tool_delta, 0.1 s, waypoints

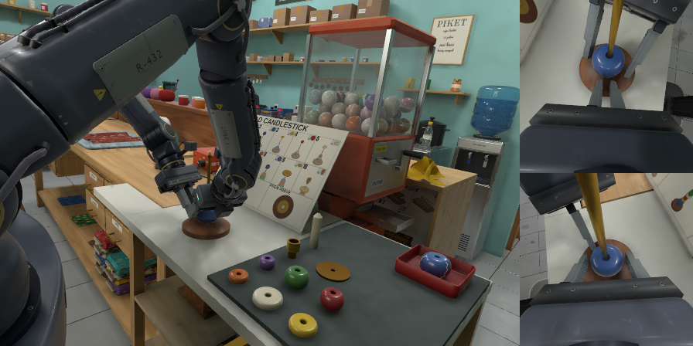R -104 311 742, -37 71 60, 85 0 53, 69. L -142 321 771, 53 76 -39, -60 0 -80, 13. Base. Camera 355, 2 26 97, 100 -9 0

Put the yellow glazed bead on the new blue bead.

R497501489500500500500 L495501506500498498500 B500501500
